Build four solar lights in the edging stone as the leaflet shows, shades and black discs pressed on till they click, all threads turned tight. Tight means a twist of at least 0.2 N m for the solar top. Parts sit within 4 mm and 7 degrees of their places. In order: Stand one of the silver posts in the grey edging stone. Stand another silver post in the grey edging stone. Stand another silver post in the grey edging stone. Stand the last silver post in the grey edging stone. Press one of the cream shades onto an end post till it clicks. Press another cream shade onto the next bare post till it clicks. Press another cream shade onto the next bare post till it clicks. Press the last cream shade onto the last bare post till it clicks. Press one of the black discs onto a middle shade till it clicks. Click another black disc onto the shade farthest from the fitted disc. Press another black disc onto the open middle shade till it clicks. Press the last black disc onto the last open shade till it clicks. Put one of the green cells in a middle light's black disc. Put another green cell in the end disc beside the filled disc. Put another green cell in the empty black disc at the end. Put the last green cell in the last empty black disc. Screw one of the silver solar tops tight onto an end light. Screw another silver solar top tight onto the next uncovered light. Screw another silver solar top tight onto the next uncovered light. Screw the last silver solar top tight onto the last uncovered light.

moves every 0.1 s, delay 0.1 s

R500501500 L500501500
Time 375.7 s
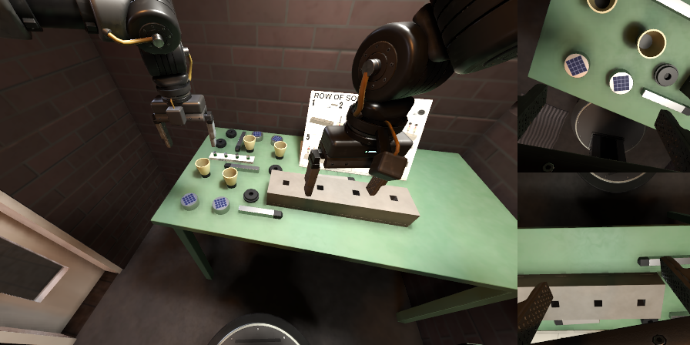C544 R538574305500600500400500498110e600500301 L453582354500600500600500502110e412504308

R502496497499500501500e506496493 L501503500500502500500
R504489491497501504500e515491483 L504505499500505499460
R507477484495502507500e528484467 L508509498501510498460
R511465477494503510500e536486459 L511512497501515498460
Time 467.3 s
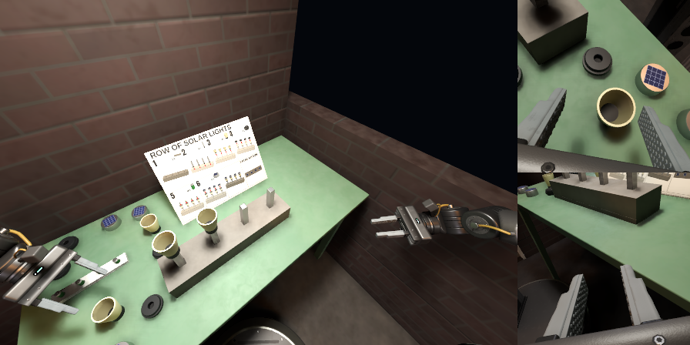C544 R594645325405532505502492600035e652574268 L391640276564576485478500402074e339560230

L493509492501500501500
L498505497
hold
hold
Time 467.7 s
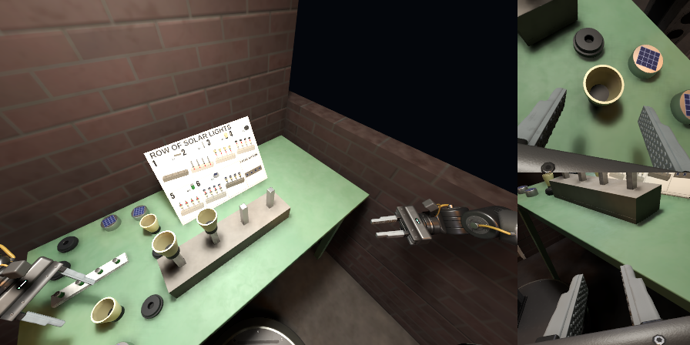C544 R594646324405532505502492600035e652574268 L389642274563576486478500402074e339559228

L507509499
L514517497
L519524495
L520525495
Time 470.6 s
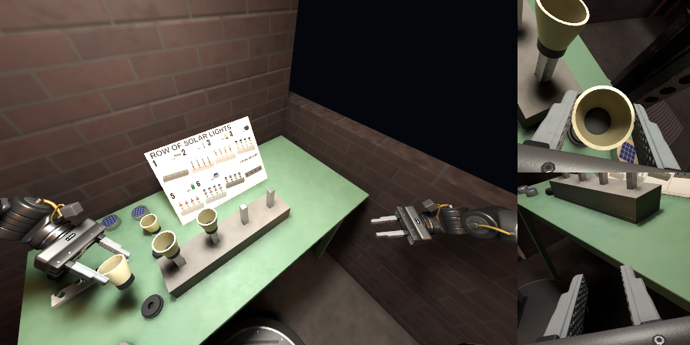C544 R594646324405532505502492600035e652574268 L422614290580550468485465407053e341559251

L527453524487498494500
L527452524487498495500
L527452523488498495500
L527453523488499496500e509491526
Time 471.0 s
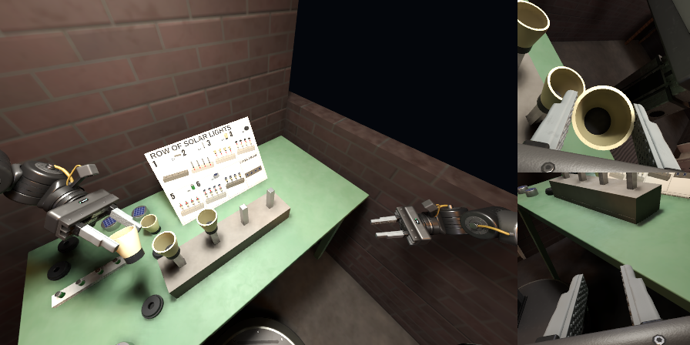C544 R594646324405532505502492600035e652574268 L433594299584540463485451414053e344556262

L526453523488499497500e510490526
L527452523488499497500e511491526
L527452522489499498500
L527453521490499498500
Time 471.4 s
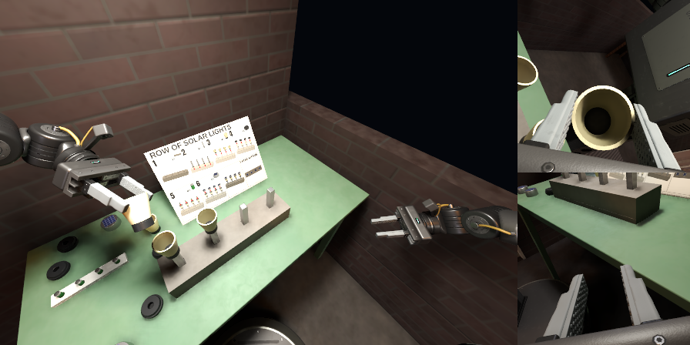C544 R594645324405532505502492600035e652573267 L443574308585532458485438423053e348552273

L526452522490499499500
L526454521490499499500
L527453520490500500500
L527452519490500500500
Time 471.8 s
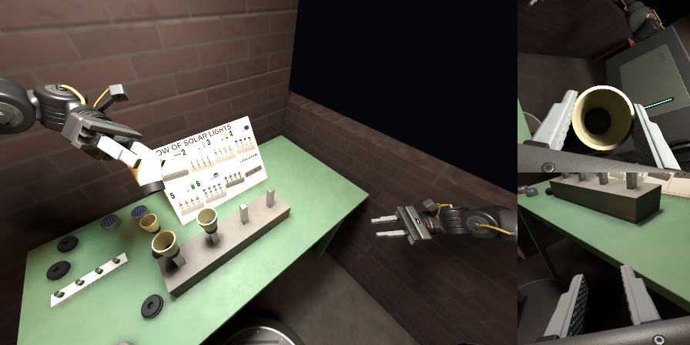C544 R594645324405532505502492600035e652573267 L452558315585526455485430431053e355550285

L527452519491500500500
L526452518491500501500
L525454516492500501500
L521462512493500501500
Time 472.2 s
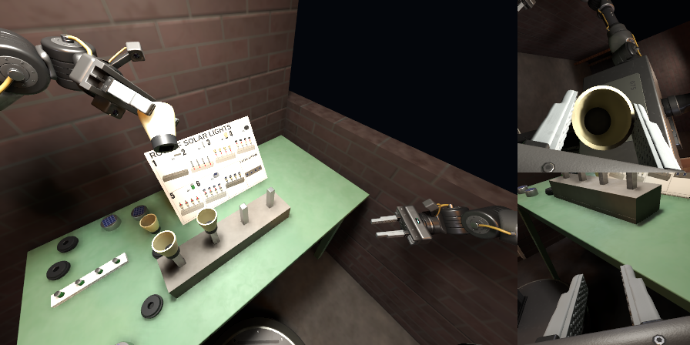C544 R594645324405532505502492600035e652573267 L463538322584522451486421440053e365545297

L515473508495500501500
L507486504
L502496501
hold
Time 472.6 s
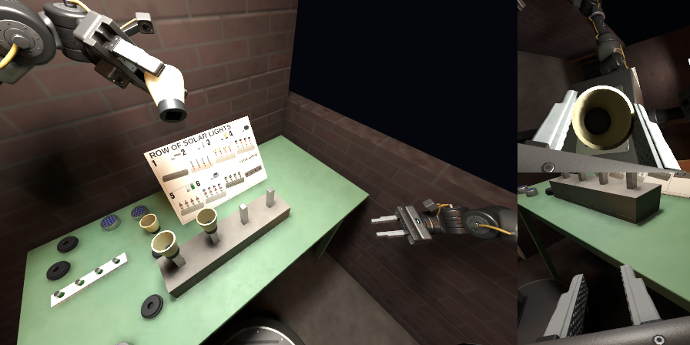C544 R594645324405532505502492600035e652573267 L467531324584521450487419443053e370543301

hold
hold
L503511500503500501500e497496498
L506522501507500501500e499492496
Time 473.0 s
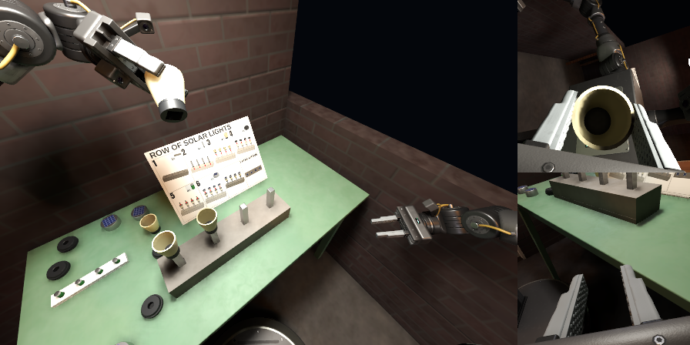C544 R594645324405532505502492600035e652573267 L467533324584523451487420441053e370542301

L511536502512500502500e500491498
L514547504516500503500
L517553505519501504500
L517555506520501505500
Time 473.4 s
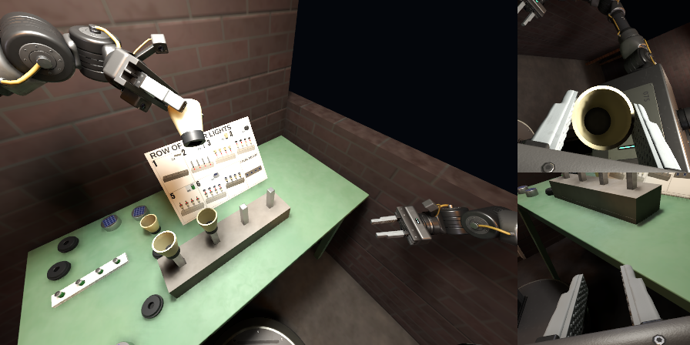C544 R594646324405532505502492600035e652574268 L473552326583536456489434425053e370540301

L517555507519501505500
L517554507519501505500
L516553507519501506500
L516552507519501506500e513496509
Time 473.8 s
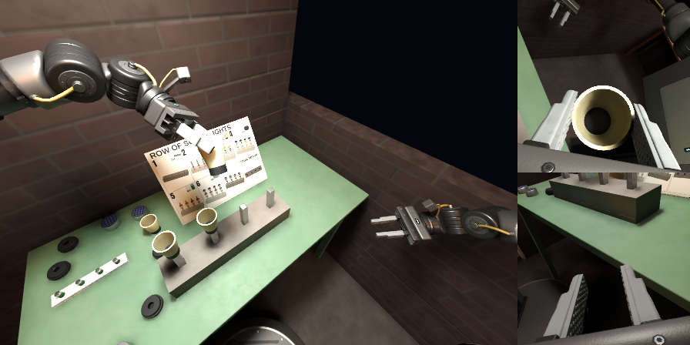C544 R594646324405532505502492600035e652574268 L479570328579550465491453412053e375539304

L515551507519501507500
L515551507518501507500
L515550508518501507500
L514551508518502508500
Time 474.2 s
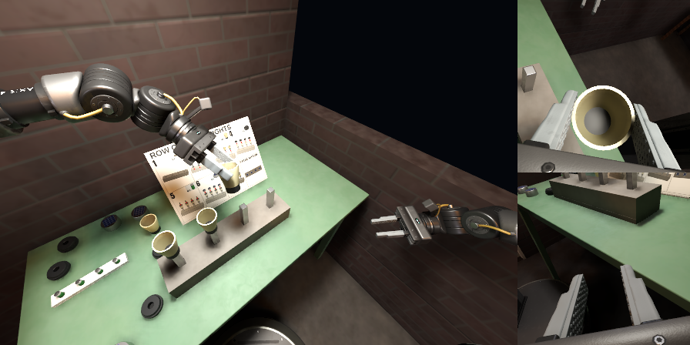C544 R594646324405532505502492600035e652574268 L486593332573565480492478403053e381540309

L513549508517502509500e520501514
L511548506516502509500
L508539505513501507500
L504528503510501505500
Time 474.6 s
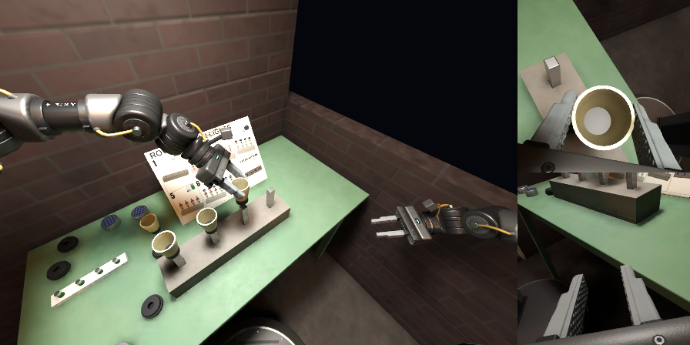C544 R594646324405531505502492600035e651574267 L490610334565576492491497400053e388542314

L501514502
L500506500
hold
hold
hold
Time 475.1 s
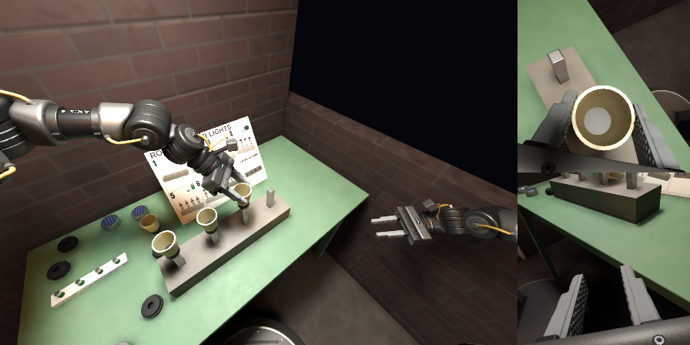C544 R594646324405532505502492600035e652574268 L490612334564577494490500400053e389543315

L499502500
L499504500
L499506500
L500507500
L500508500
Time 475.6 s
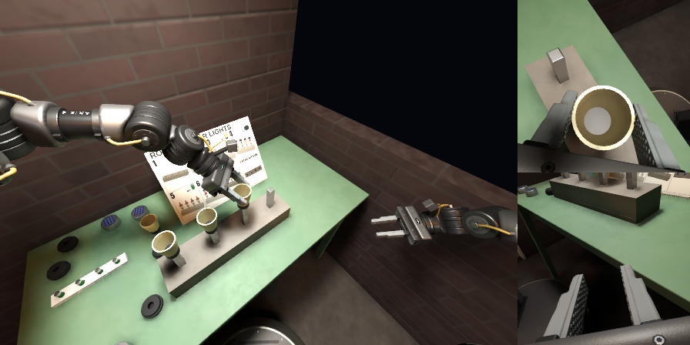C544 R594646324405532505502492600035e652574268 L490613334564577494490500400053e389544315

L500508500
L500507500
L500506499
L500507499
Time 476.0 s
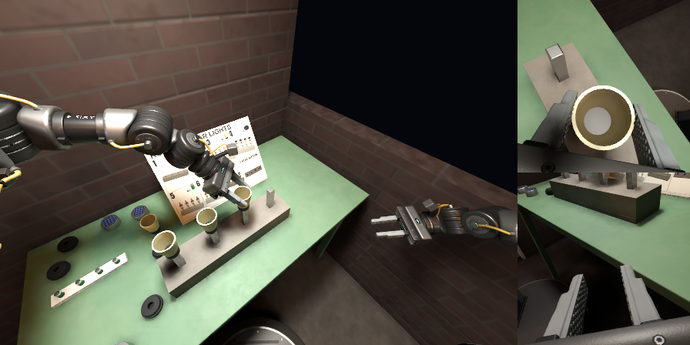C544 R594646324405532505502492600035e652574268 L490616335564577494491500400053e390546316

L499507499
L499507500
L500507500
L500507500
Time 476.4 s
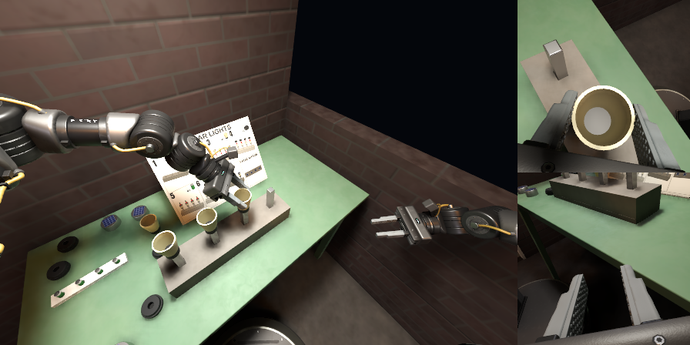C544 R594646324405532505502492600035e652574268 L490618334564577494490500400053e390547316

L500509500
L500511500500500501500
L499514500
L500515500
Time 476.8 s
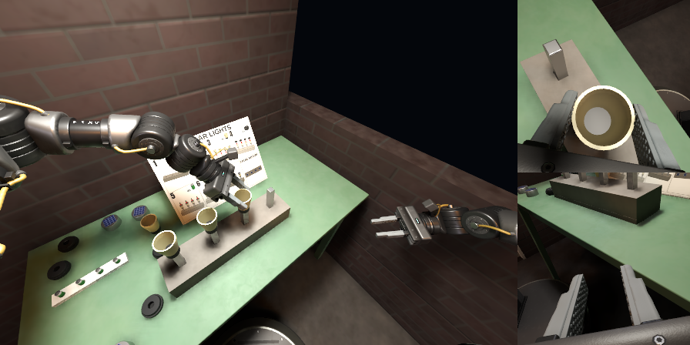C544 R594646325405532505502492600035e652574268 L490619335564577494490501400053e390548317

L500502501500500500500
hold
hold
L500502500
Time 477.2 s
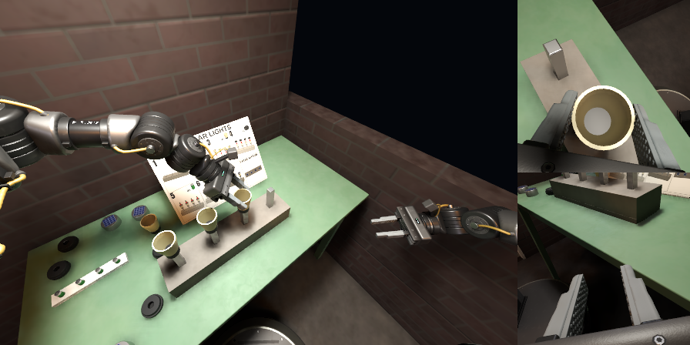C544 R594646324405532505502492600035e652573267 L490618334564577494490500400053e390548316

hold
hold
L500502500500500500517
hold
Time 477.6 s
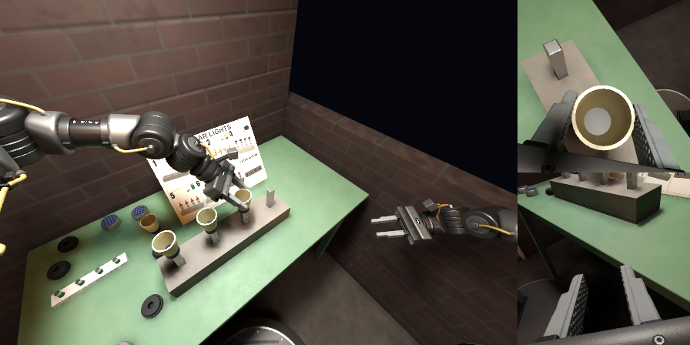C544 R594645324405532505502492600035e652573268 L490619334564577494490500400053e390548316

L499502500500500501500
hold
hold
hold
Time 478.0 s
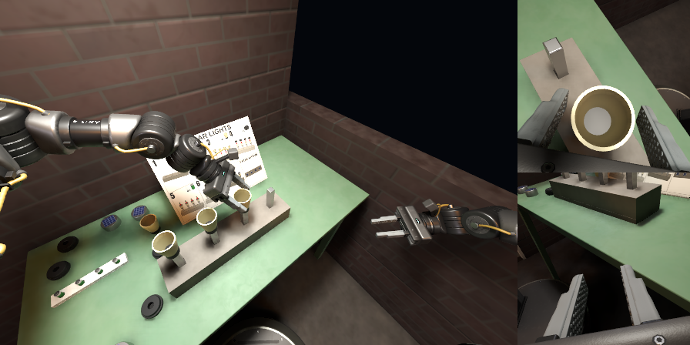C544 R594646324405532505502492600035e652573268 L490619334563577494490500400070e390548316

L493493500
L484486501500500501504
L469479504501501502500
L457479506502501503500
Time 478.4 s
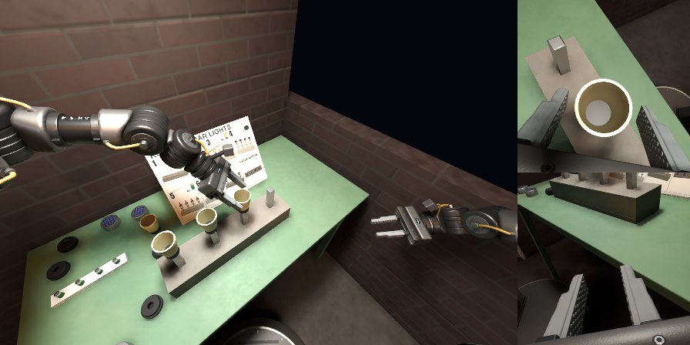C544 R594646324405531505502492600035e652574268 L482613335562578494490501401074e385544313

L448484508503502504500e471480476
L443494507502502505500e471484475
L441503506502502505500e473489475
L440509505502502505500e473496475
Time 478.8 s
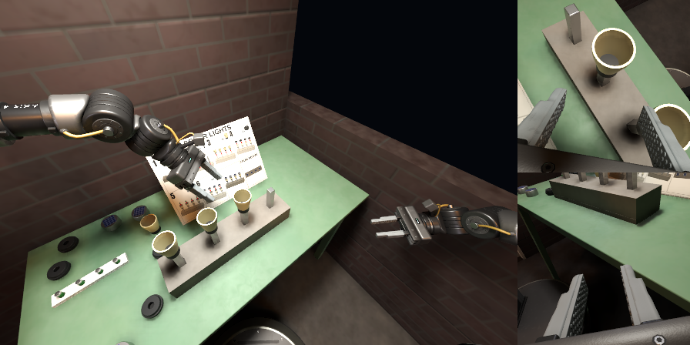C544 R594646324405532505502492600035e652574268 L462610338557582496488503401074e373538303

L440513504502502506500
L441516502502502506500
L442519502502502507500
L443522501502502507500
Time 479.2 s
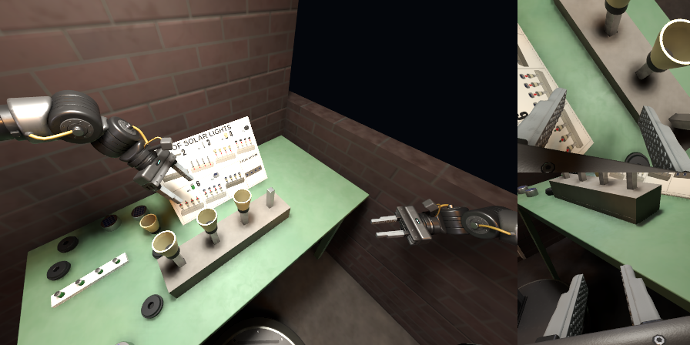C544 R594646324405532505502492600035e652574268 L439616339551586497485505401074e364539294

L444524500501502507500e487502485
L444525499500502507500e489502487
L445527499500502507500e490505489
L446529498500502507500e491511491
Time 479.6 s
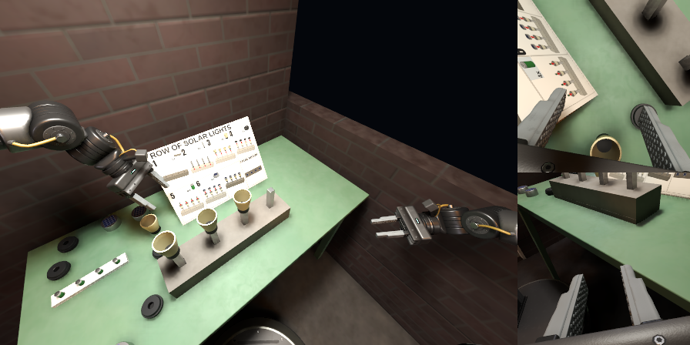C544 R594646324405532505502492600035e652574268 L416625339543590496481505402074e359541289

L449532497499502507500e494515495
L453533496498502507500
L464531496498501506500
L477525497499501505500e500514502
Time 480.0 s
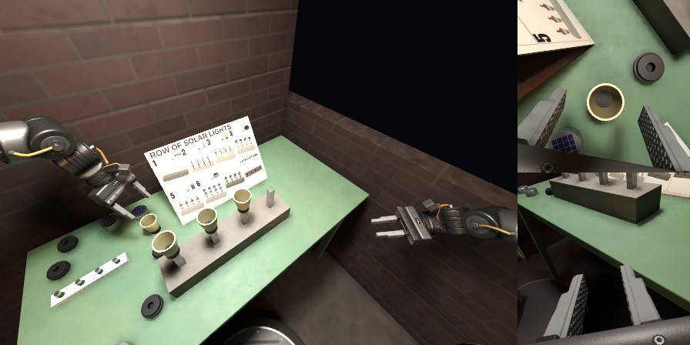C544 R594645324405532505502492600035e652573267 L398637338535593493478501402074e357546287

L490515498e500512501
hold
hold
hold
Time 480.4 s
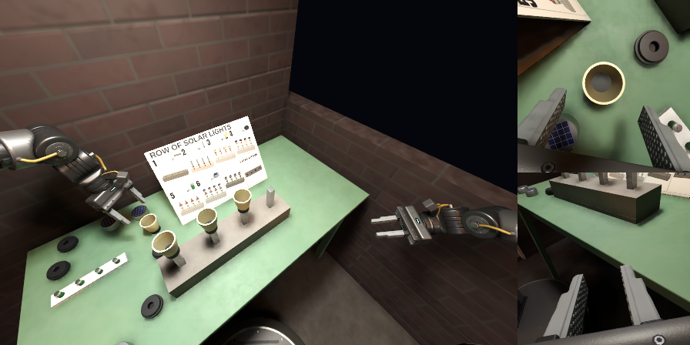C544 R594645324405532505502492600035e652573267 L396640337533594493478500402074e357549287

hold
L504510499
L508519498
L510527497499500500500
L511528498
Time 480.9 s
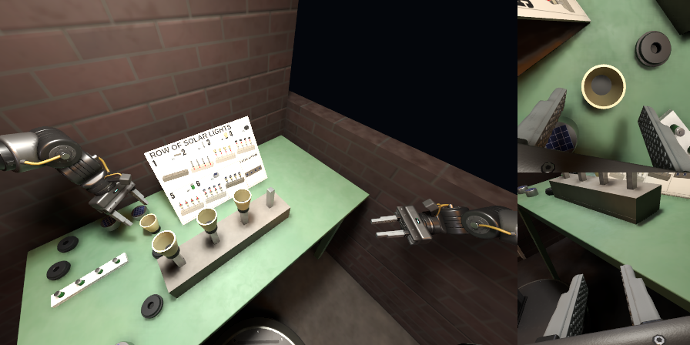C544 R594645324405532505502492600035e652573268 L398646337533594492478500403074e358552289

L509527498
L508522499
L506517499
L504513499
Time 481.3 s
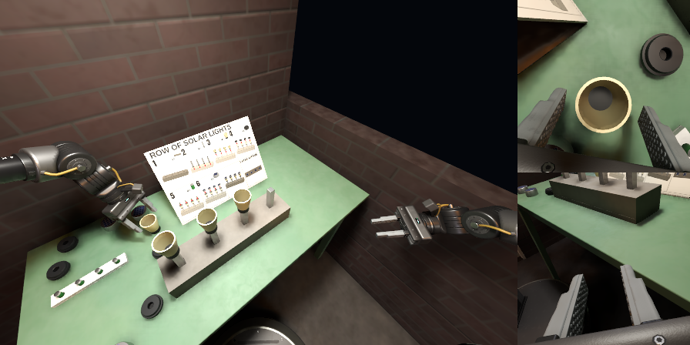C544 R594645324405532505502492600035e652573267 L401655336533594492478499402074e360557292

L502508499
L501504500
hold
L500501499500500500460
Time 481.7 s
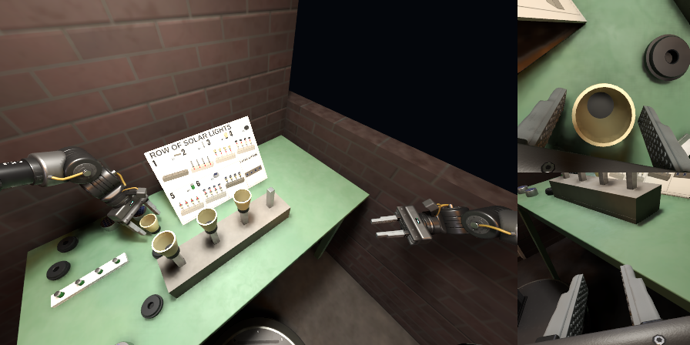C544 R594645324405532505502492600035e652573267 L402657336533594492478500402074e360559292

L500501499500500500460
L500502500500500500460
L500502500500500500460
L500502500500500500490
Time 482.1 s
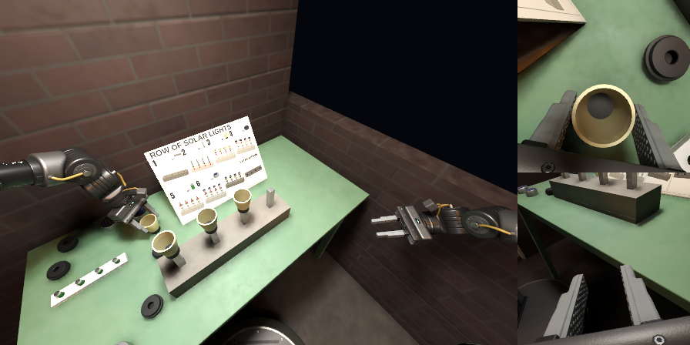C544 R594645324405532505502492600035e652573268 L402657336533594492478500402054e360559292

L500502500500500500490
L500502500500500500490
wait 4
L501492500499500500500
L503480499497499499500
L513465497492496497500
L523456493487494495500e508478508
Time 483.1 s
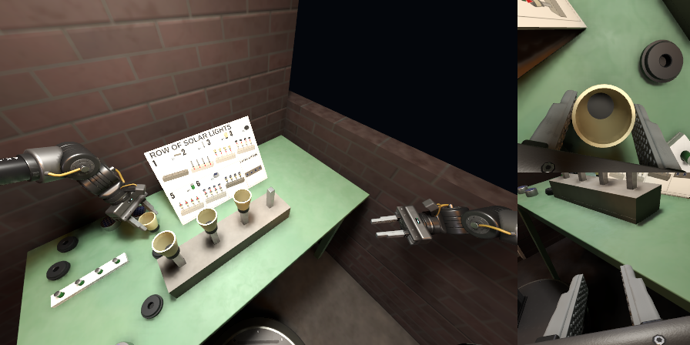C544 R594645324405532505502492600035e652573268 L405648335536593487481494402054e360555292

L531451493484493494500
L533451493484494494500
L534450493484494494500
L534449493484495494500
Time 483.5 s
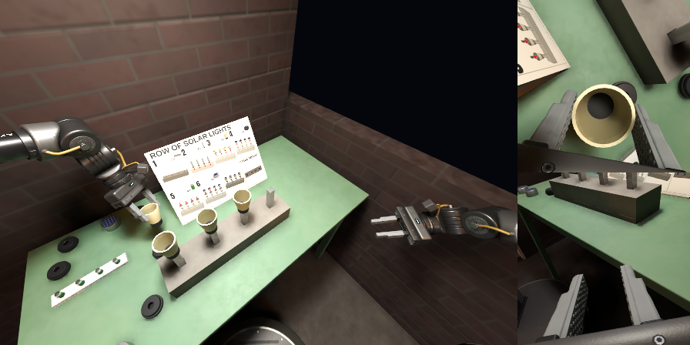C544 R594646324405532505502492600035e652574268 L416631333543586474488477403054e364548296

L533448493484495494500
L533448494485495494500e515475510
L532448494486496495500e515472508
L531448494486496495500e515473507
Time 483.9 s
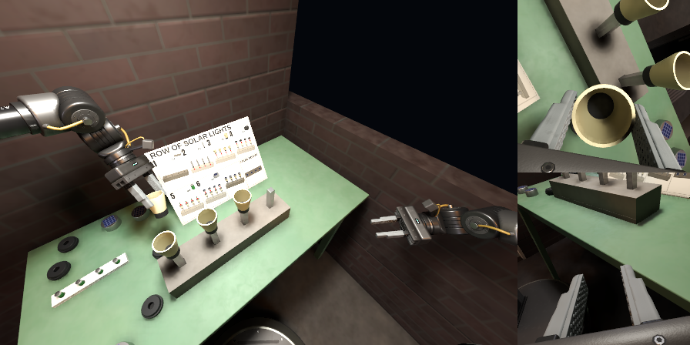C544 R594646324405532505502492600035e652574268 L429610330551576461492459409054e369539300

L530448494487497495500e516474506
L529448494487497495500e516475505
L528447494487498496500e516474504
L528448494488498496500e516477504
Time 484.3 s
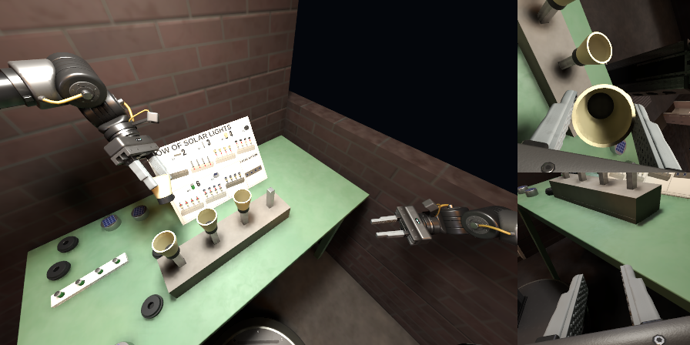C544 R594646324405532505502492600035e652574267 L442586327557564449493442419054e375529302

L527447495488499496500e517477504
L526448495488499496500e517478503
L526446496489500497500e518477502
L526447495490500497500e518479502
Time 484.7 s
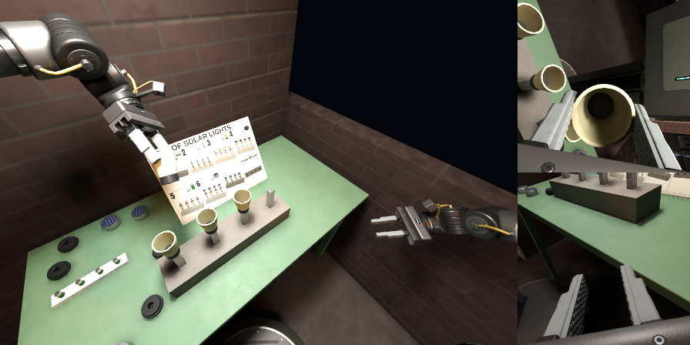C544 R594646324405532505502492600035e652574268 L451567326560554442491432427054e382520303

L525446495490500497500
L524446495490500497500
L523447496490501498500
L522450496491501498500e524478500
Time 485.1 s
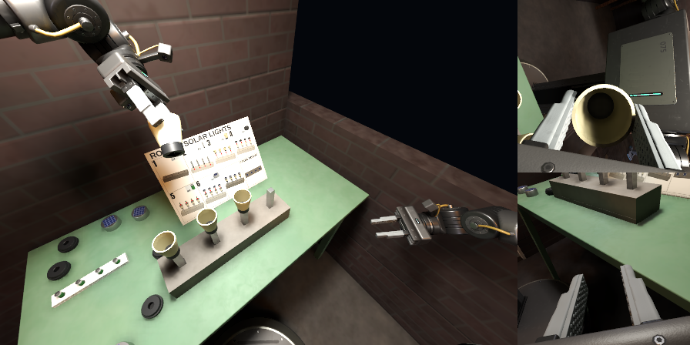C544 R594646324405532505502492600035e652574268 L461546324561544435489423437054e391511303

L518459497493501498500e516486499
L512471498495501498500e509493499
L505485499497501499500e505496500
hold
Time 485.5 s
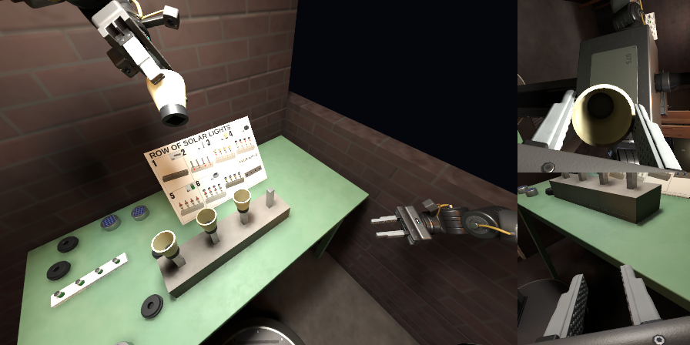C544 R594646324405532505502492600035e652574268 L466532323561538430486419443054e396506303

hold
hold
L500501500
L503506501502501500500
L508516504505502500500
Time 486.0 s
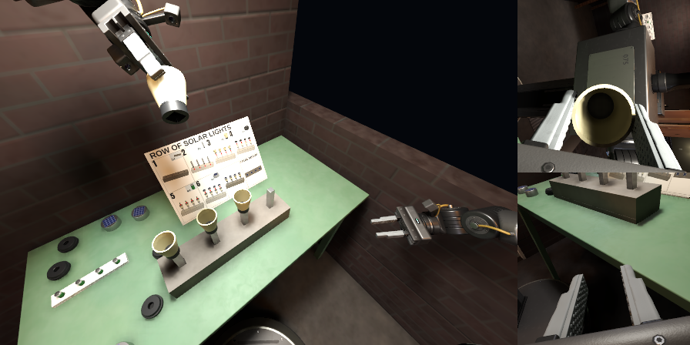C544 R594646324405532505502492600035e652574268 L466533323561539431486419443054e396506303

L516529508510505500500
L524541513515507500500
L529549515518508500500
L531552517520508500500
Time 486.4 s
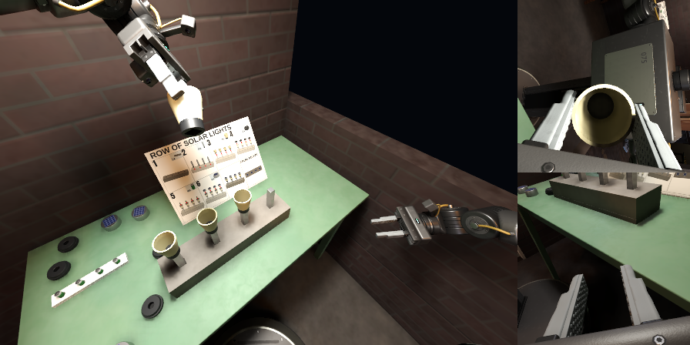C544 R594646324405532505502492600035e652574268 L473544327556549432481428433054e403509308

L531552517520508500500
L530551518520508501500
L530551518520508501500
L530551519521508501500
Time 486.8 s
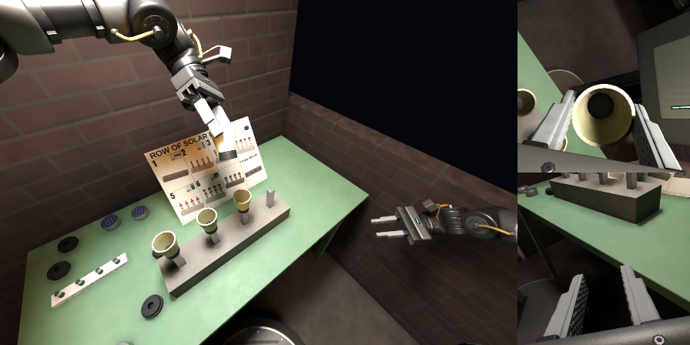C544 R594646324405532505502492600035e652574268 L487567334547568443472451418054e415513314

L530551519520508501500
L529551519520508502500
L529552520520508502500
L529552520521508503500
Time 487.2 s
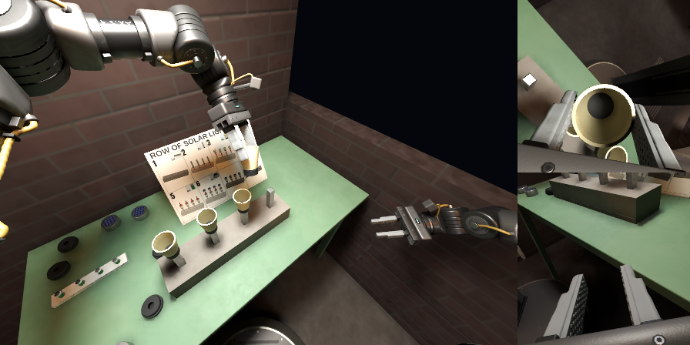C544 R594646324405532505502492600035e652574268 L499587342539582458462473412054e427518319

L529553520520508503500
L528552520520508504500
L522548518518507504500
L515539513514506504500
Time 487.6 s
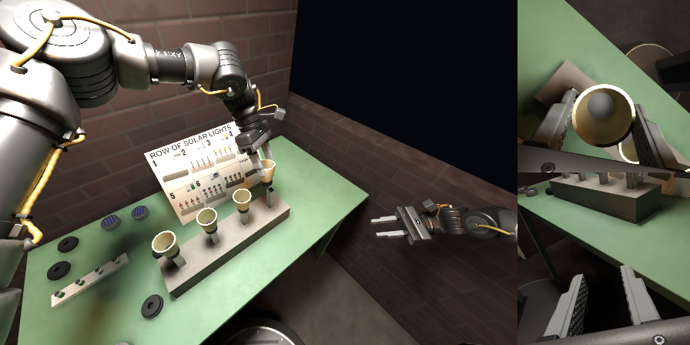C544 R594646324405532505502492600035e652574268 L510607349531592476453493412054e441524321

L507525507509503502500
L502513503
L499504501502500500500
hold
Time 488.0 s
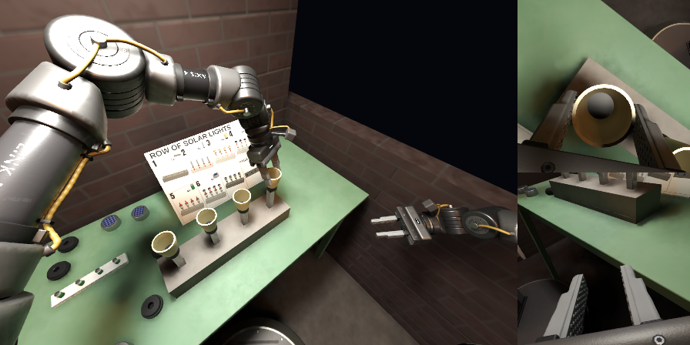C544 R594646324405532505502492600035e652574268 L512613351529594483450500413054e444527322

hold
hold
L499502500
L498505500
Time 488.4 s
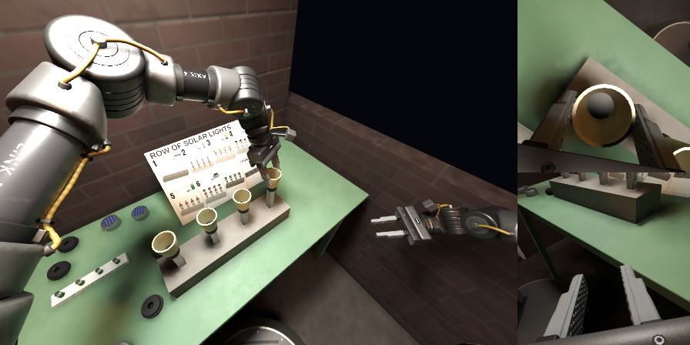C544 R594646324405532505502492600035e652574268 L512613351529594483450500413054e444527322

L498507499e501500500
L499507499
L500506500
L500507500
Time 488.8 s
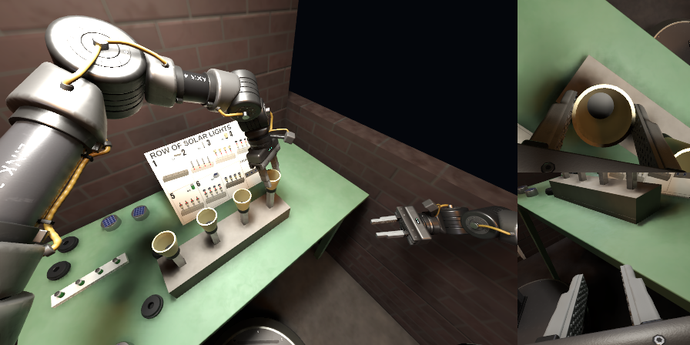C544 R594646324405532505502492600035e652574268 L511615351529594483450500413054e444527322

L500508500
L499507500
L499507500
L500507500
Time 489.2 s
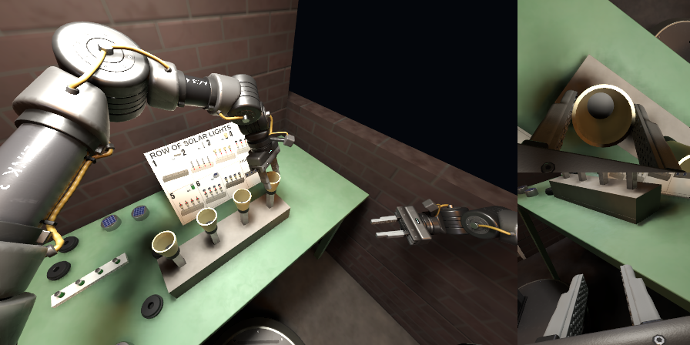C544 R594646324405532505502492600035e652574268 L511618351529594483450500413054e444529323

L500508500
L500507500
L499508499
L500510500
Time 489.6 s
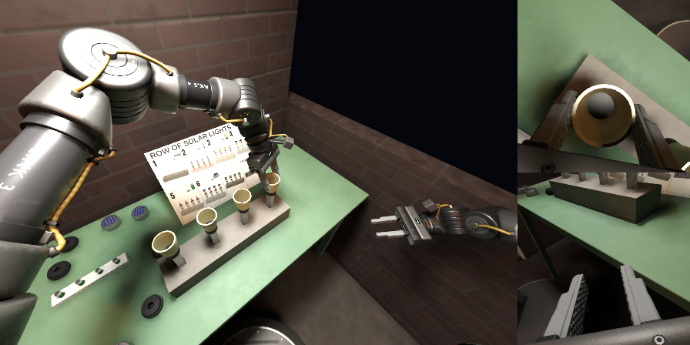C544 R594646325405532505502492600035e652574268 L511620351529594483450500413054e444530324

L500513500
L499515500
L499517500
L500502501
